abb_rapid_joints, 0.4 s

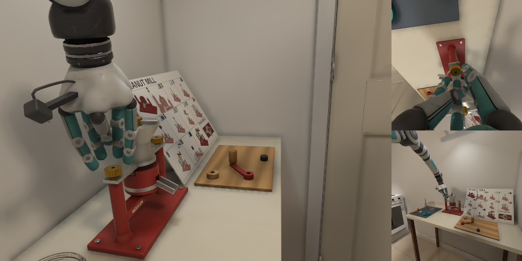R joints 9 57 68 -17 53 83, 734 -159 173, 2 -24 -97, 14 -96 24, 33, tips 0 26 130, 26 -4 155, 15 21 156, -12 18 155, -27 -1 155. Torso joints 791. Base. Camera 624 274 320, -7 -96 -27, -99 9 -6
MoveAbsJ [8.6,57.0,67.7,-16.7,52.8,83.0], vmax, fine, tool0;
g_MoveTo 33.0;
Set_thumb [0.0,26.0,129.6];
Set_index [25.6,-3.6,155.3];
Set_middle [14.9,21.2,155.7];
Set_ring [-12.1,17.8,155.0];
Set_little [-26.6,-1.5,155.4];
Set_torso [791.4];
Set_base [0.0,0.0,0.0];

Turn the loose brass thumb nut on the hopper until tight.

MoveAbsJ [8.7,56.9,67.8,-16.6,52.8,82.9], vmax, fine, tool0;
g_MoveTo 37.2;
Set_thumb [0.0,26.3,129.3];
Set_index [32.5,-10.8,156.5];
Set_middle [19.8,28.1,156.6];
Set_ring [-11.5,21.3,155.8];
Set_little [-32.4,-10.4,156.4];
